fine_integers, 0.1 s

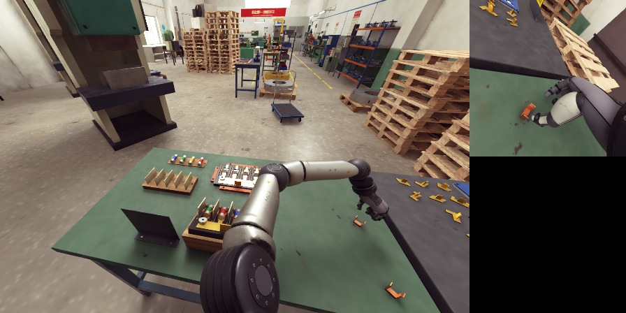R -367 -497 934, -12 -12 -99, -72 70 0, 26, tips 13 13 105, 13 65 106, 5 36 63, -9 33 55. Base. Head -80 38. Camera 63 -88 1458, 14 -78 -62, -98 -17 0
-36685,-49737,93399,11580,-27464,1009,2573,1265,1252,10463,1268,6538,10557,526,3632,6250,-862,3349,5544,0,0,0,-13959,6621

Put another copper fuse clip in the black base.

-36643,-50038,90609,11708,-27433,1014,2615,1272,1203,10465,1271,6543,10556,527,3634,6261,-860,3349,5554,9,3,5,-13957,6622
